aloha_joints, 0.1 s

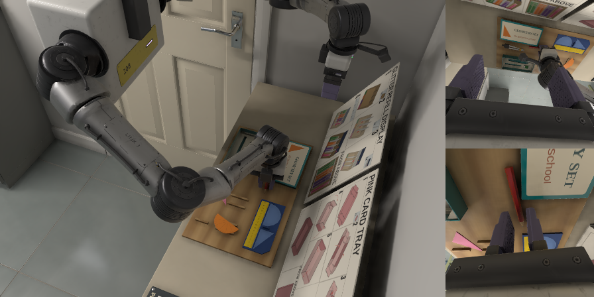R joints 64 21 -92 89 65 -80 -26, 493 -48 37, 0 -1 -100, 99 13 0, 21. L joints 88 19 -73 76 84 -105 56, 606 84 350, 0 0 -100, 0 -100 0, 94. Torso joints 404. Base. Camera 663 -805 1048, -25 61 -75, 93 37 -1
[1.540, 0.329, -1.277, 1.324, 1.470, -1.838, 0.976, 1.00, 1.115, 0.364, -1.597, 1.562, 1.139, -1.392, -0.460, 0.22, 0.404, 0.000, 0.000, 0.000]

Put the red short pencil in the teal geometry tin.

[1.540, 0.330, -1.277, 1.324, 1.470, -1.838, 0.976, 1.00, 1.104, 0.360, -1.601, 1.546, 1.131, -1.380, -0.467, 0.22, 0.404, 0.000, 0.000, 0.000]
